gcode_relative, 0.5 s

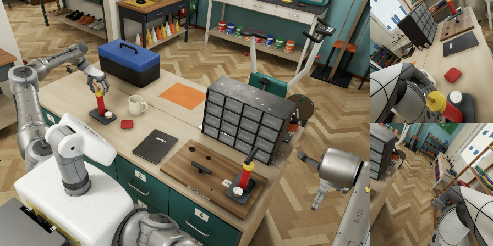R 463 -578 363, 0 0 -100, 93 -36 0, 104, tips 9 -10 133, 25 112 135, 7 113 135, -11 113 131. L 637 575 170, 1 0 -100, -52 86 0, 36, tips 14 -23 134, 26 -76 136, 8 -75 135, -11 -47 60. Base. Camera -200 -466 1026, 67 39 -64, 54 -84 6

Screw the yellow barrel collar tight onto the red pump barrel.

T1 G91 G1 X-0.2 Y-0.3 Z0.0
T2 G91 G1 X-0.4 Y-0.6 Z0.0 A-0.3 B-0.2 C-6.0 S21.7
T2 M100 (thumb) -0.1 16.8 6.0
T2 M100 (index) 0.9 -8.7 1.8
T2 M100 (middle) 0.2 -7.9 2.8
M100 (base) -0.1 0.1 0.0
